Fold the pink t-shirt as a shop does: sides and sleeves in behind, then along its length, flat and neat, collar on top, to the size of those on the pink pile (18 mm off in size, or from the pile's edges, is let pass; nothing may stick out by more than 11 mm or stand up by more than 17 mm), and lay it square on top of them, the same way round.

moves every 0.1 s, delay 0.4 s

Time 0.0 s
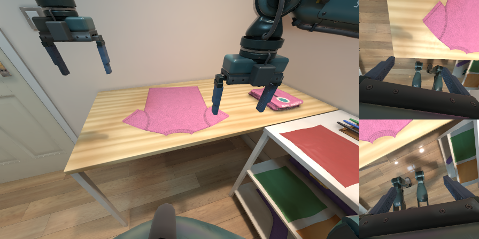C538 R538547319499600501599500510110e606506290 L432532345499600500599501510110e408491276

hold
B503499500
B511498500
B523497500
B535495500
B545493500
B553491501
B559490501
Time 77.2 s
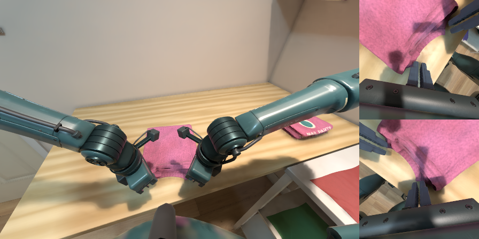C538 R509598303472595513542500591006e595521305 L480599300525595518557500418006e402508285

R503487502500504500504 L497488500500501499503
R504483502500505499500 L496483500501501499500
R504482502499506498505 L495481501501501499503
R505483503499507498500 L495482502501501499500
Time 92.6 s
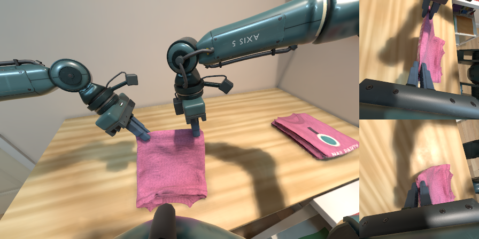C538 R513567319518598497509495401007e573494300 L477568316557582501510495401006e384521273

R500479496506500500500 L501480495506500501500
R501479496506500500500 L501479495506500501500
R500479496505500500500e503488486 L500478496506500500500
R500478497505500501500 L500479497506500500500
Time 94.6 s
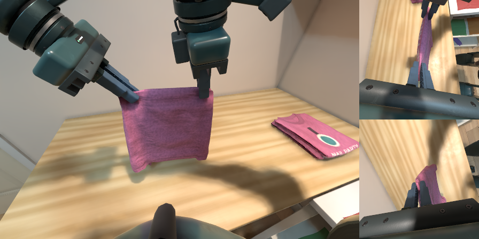C538 R514532313515595527509526404007e578478281 L478532310555579526509525404006e383507262

hold
hold
hold
hold
hold
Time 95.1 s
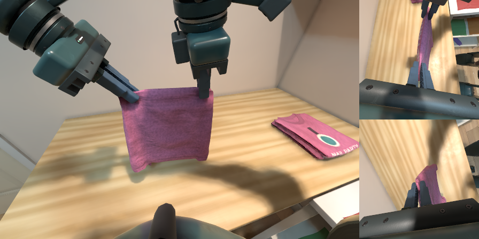C538 R514532313515595527509525404007e578478281 L478532310555579526509525404006e383507262

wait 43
B500499498
B500498495
B500497493
B501496491
B501496489
B501495488
B501494486
B501493485
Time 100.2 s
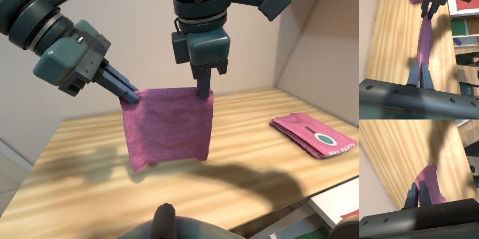C538 R514532313515595527509525404007e578478281 L478532310555579526509525404006e383507262

B502493484
B502493483
B501493482
B501493483
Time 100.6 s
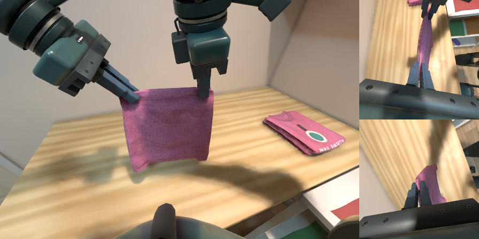C538 R514532313515595527509526404007e579478281 L478532310555579526509525404006e383507262

B501493483
B502493484
B502494484
B501494485
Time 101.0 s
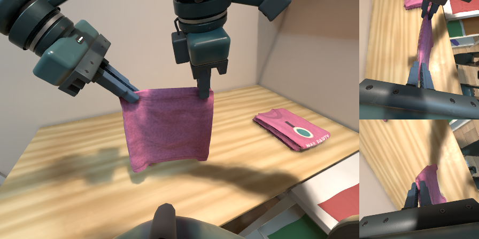C538 R514532313515595527509525404007e579478281 L478532310555579526509525404006e383507262

R500499500 B501495487
B501495489
B501496490
B501497492
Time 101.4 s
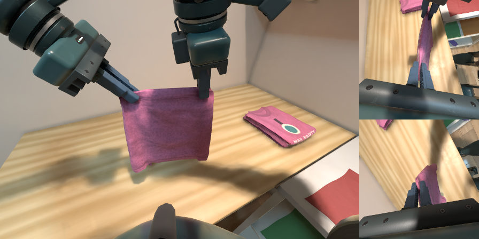C538 R514532313515595527509525404007e578478281 L478532310555579526509525404006e383507262

R500500500 B500498494
B500498497
L500500500
hold
